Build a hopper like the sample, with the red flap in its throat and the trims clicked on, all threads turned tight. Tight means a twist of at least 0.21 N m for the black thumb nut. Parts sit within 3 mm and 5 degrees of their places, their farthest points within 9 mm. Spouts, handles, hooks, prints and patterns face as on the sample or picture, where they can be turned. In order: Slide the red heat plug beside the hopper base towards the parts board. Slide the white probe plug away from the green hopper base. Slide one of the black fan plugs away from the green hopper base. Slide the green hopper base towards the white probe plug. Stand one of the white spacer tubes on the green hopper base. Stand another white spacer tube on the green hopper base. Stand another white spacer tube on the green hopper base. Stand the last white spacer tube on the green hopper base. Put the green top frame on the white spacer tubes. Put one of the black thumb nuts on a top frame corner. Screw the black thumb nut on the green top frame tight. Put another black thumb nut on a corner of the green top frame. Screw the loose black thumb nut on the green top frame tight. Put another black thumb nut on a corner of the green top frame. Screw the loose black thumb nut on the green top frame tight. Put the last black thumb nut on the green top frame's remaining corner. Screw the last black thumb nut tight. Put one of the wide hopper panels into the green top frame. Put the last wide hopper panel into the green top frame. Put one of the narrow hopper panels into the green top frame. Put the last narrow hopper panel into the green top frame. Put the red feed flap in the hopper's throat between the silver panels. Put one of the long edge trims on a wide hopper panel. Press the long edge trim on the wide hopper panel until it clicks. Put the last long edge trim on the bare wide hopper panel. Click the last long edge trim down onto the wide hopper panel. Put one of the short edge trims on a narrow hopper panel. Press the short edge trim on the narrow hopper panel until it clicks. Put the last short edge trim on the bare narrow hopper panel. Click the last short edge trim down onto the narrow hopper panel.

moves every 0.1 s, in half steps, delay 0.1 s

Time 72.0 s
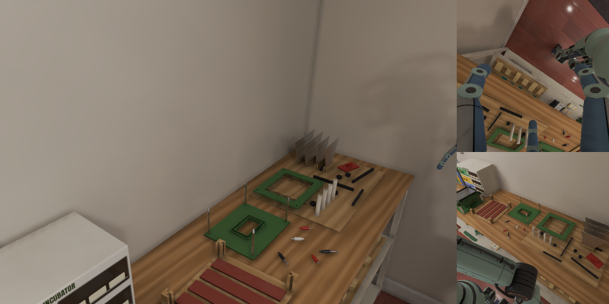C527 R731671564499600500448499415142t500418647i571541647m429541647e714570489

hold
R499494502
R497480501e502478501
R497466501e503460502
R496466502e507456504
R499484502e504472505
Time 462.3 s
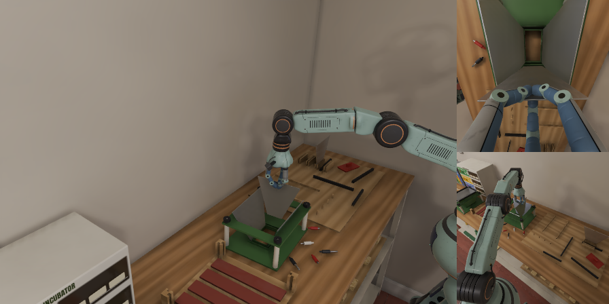C527 R550682542500600499455501589000t500492646i506502646m491505647e635619529

R500512500
R502528501500502500500
R501536503
R501536503501502503500
R501534503501502503500
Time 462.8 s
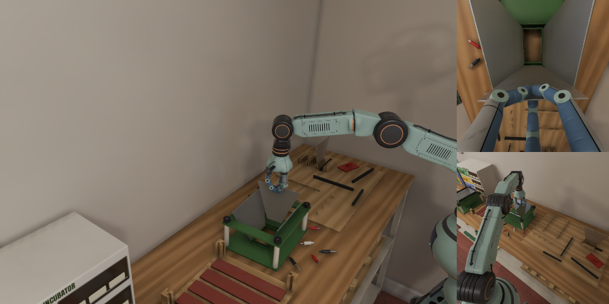C527 R550689542500600499456501590000t500492646i506502646m491505647e635619529

R501528503
R499522502500502500500
R500518500
R501518498
R501516498
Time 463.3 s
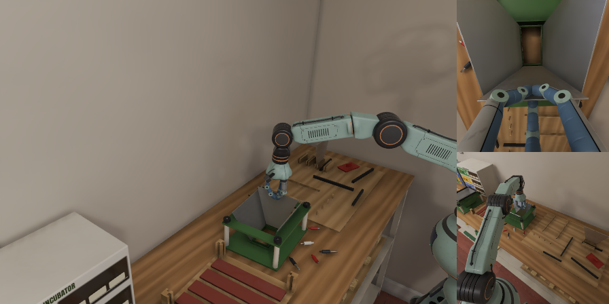C527 R550695543500600499457500590000t500492646i506502646m491505647e635620529

R500510500m515490490
hold
hold
hold
hold
R503500504
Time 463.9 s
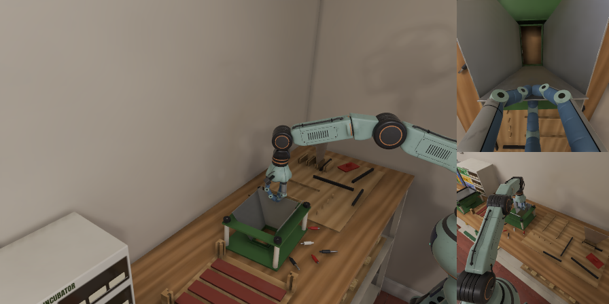C527 R550697543500600499457500590000t500492646i506502646m491505647e635620530

R506502510i488497493
R512504517
R516504521
R515506523i488494492
R513508524
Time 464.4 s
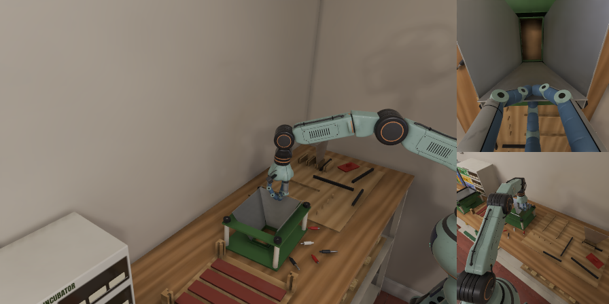C527 R553698547499600499457500590000t500492646i506501645m491505647e637617532

R513508520
R511508514
R506506510m515492491
R504504506
R501504503m516491490
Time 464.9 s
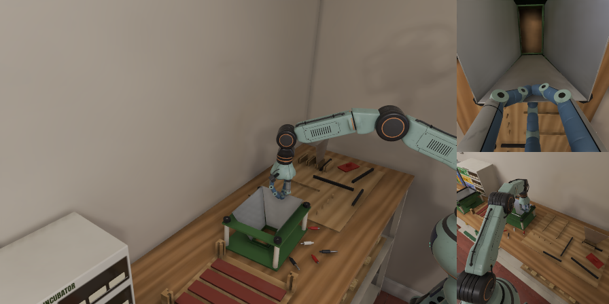C527 R555699551499600499457500590001t500492646i507501645m490505647e638615534

hold
R500502500
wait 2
Rt500506496i489497494m514492491
Rt500498499i499502498m504498496
Rt500489501i509508501m494504499
Rt500486502i513511502m490506500
Ri513511502m489506500
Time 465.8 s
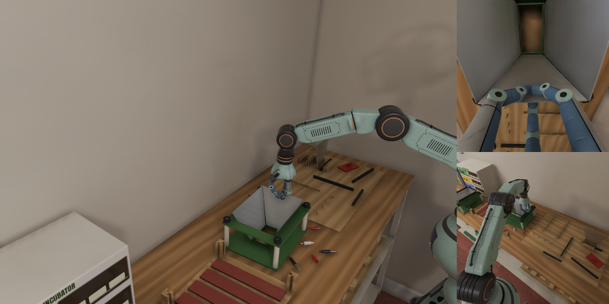C527 R555699551499600499457500590011t500485646i511505645m488507646e638615534

R500500500t500495500i507505501m493504500
Rm498501500
hold
R501492503
R505478507
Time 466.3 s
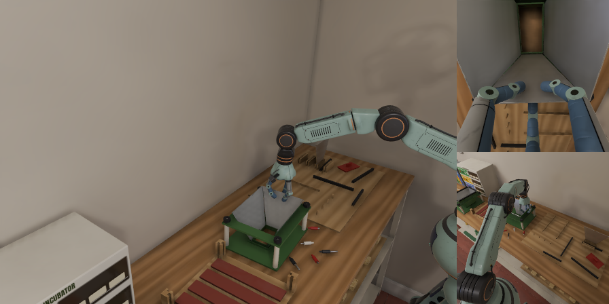C527 R555699551500600499457500590030t500477646i520512647m480511646e638615534

R506464510
R506456510
R512458521500492500500
R524472547502480501500
R536484571502468501500
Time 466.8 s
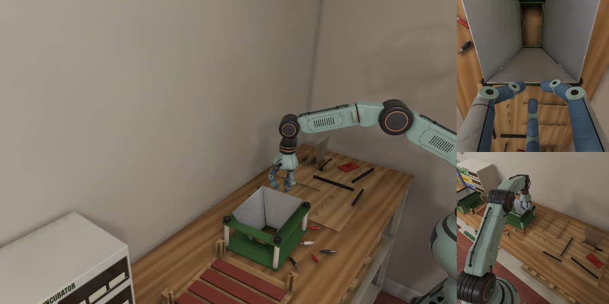C527 R559689558499600500451500587030t500477646i520512647m480511646e642608536

R544492586502460501500
R549496595502456501500
R548498597504456502500
R547498594504456502500
R548498593504456502500
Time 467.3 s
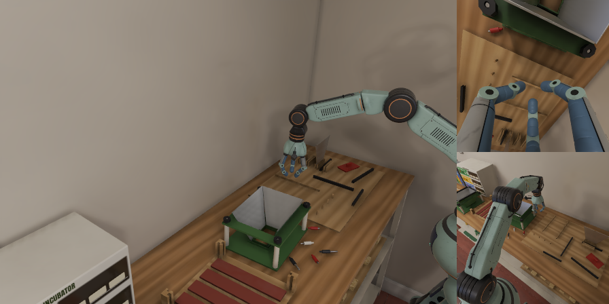C527 R571688583496600501421497561030t500477646i520512647m480511646e650602548

R549498595504456500500
R551498596504456500500
R549498595504456500500
R547498594504456500500
R547498594504456500500
